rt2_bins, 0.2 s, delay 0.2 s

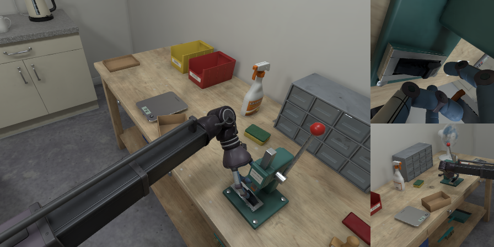R 17 -788 58, -69 -1 -72, -72 0 69, 37, tips 0 28 102, 24 13 147, -21 12 146. Camera -171 -391 673, 61 -44 -67, -56 -83 4

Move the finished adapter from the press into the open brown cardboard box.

0 129 128 125 129 123 129 183 128 128 129 128 128 128 128 128 128
